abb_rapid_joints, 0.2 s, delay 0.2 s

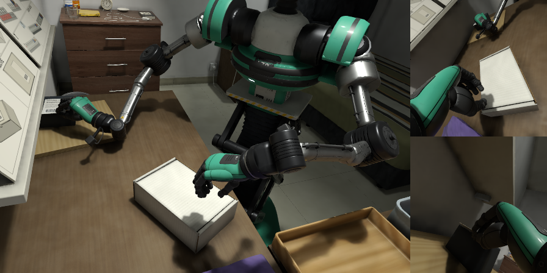R joints 31 50 -54 76 -41 -102 114, 489 -561 859, 21 -89 -41, 10 -40 91, 0, tips 15 39 124, 21 52 125, 4 52 125, -13 50 122, -28 49 109. L joints 58 32 -42 81 89 -81 -50, 537 98 936, -4 -11 -99, -12 99 -11, 16, tips 15 -32 124, 21 -62 125, 4 -62 125, -13 -63 122, -28 -65 109. Torso joints 263. Base. Camera 976 294 1402, -73 -40 -56, -54 83 11
T_ROB_R: MoveAbsJ [31.4,49.8,-53.9,75.9,-41.3,-101.9,114.2], vmax, fine, tool0;
T_ROB_R: g_MoveTo 0.0;
T_ROB_R: Set_thumb [15.5,39.5,123.9];
T_ROB_R: Set_index [20.6,52.1,125.4];
T_ROB_R: Set_middle [3.9,52.0,124.8];
T_ROB_R: Set_ring [-12.7,49.7,121.8];
T_ROB_R: Set_little [-27.7,48.8,108.9];
T_ROB_L: MoveAbsJ [58.1,32.5,-41.8,81.0,89.2,-81.2,-50.3], vmax, fine, tool0;
T_ROB_L: g_MoveTo 15.7;
T_ROB_L: Set_thumb [15.3,-31.5,124.1];
T_ROB_L: Set_index [21.1,-62.2,125.2];
T_ROB_L: Set_middle [4.0,-62.1,125.2];
T_ROB_L: Set_ring [-12.8,-62.9,121.8];
T_ROB_L: Set_little [-27.6,-65.0,109.2];
Set_torso [262.9];
Set_base [0.0,0.0,0.0];

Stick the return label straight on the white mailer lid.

T_ROB_R: MoveAbsJ [31.4,49.9,-53.9,76.0,-41.2,-101.9,114.2], vmax, fine, tool0;
T_ROB_R: Set_thumb [16.4,49.2,119.9];
T_ROB_R: Set_index [20.2,45.9,123.0];
T_ROB_R: Set_middle [4.1,49.8,123.8];
T_ROB_R: Set_ring [-12.3,48.2,121.4];
T_ROB_R: Set_little [-27.7,49.4,108.9];
T_ROB_L: MoveAbsJ [58.1,32.5,-41.8,81.0,89.2,-81.1,-50.3], vmax, fine, tool0;
T_ROB_L: g_MoveTo 15.5;
T_ROB_L: Set_thumb [15.4,-31.4,124.1];
T_ROB_L: Set_index [21.1,-62.3,125.1];
T_ROB_L: Set_middle [4.0,-62.5,125.2];
T_ROB_L: Set_ring [-12.8,-62.8,121.8];
T_ROB_L: Set_little [-27.7,-64.7,109.2];
